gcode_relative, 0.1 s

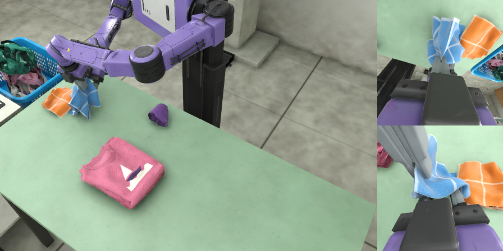R 448 -99 848, 69 42 -59, 52 -86 0, 44. L 450 -80 924, -19 -9 -98, 45 -89 0, 3. Base. Camera 802 919 1835, -43 -48 -76, -74 67 0

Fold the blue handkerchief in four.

T1 G91 G1 X0.0 Y0.0 Z0.0 A0.0 B0.0 C0.0 S38.6
T2 G91 G1 X0.0 Y0.0 Z0.0 A0.0 B0.0 C0.0 S0.0
